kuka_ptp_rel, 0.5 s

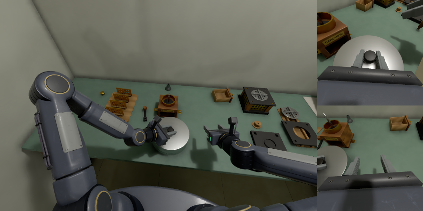R joints 67 50 70 143 31 -49 93, 447 -196 129, 80 17 -57, 21 -98 0, 57. L joints 19 53 29 131 -12 -34 128, 441 -6 78, 55 -65 -52, -77 -64 -1, 31. Torso joints 510. Base. Head 7 49. Camera 48 9 720, 65 8 -76, 12 -99 0

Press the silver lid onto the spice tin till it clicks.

R: PTP_REL {A1 -0.06, A2 -0.22, A3 0.10, A4 -0.19, A5 0.35, A6 0.26, A7 -0.08}
L: PTP_REL {A1 0.73, A2 3.21, A3 -0.95, A4 -1.03, A5 -1.54, A6 -1.38, A7 -1.04}
L: GRIP(20.1)
SET_torso({t1 -1.2})
